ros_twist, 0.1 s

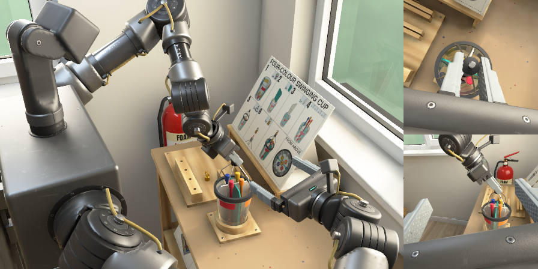R 475 -138 366, -14 99 -7, 98 15 14, 110. L 523 124 232, 58 6 -81, 11 -99 0, 20. Base. Camera 0 -780 947, 36 77 -52, 90 -43 -2

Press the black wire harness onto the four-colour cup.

right_twist: {linear: {x: 0.000, y: 0.000, z: 0.000}, angular: {x: 0.00, y: 0.00, z: 0.00}}
right_gripper: {position: 0.110}
left_twist: {linear: {x: 0.000, y: 0.000, z: 0.000}, angular: {x: 0.00, y: 0.00, z: 0.00}}
left_gripper: {position: 0.000}
cmd_vel: {linear: {x: 0.000, y: 0.000}, angular: {z: 0.00}}
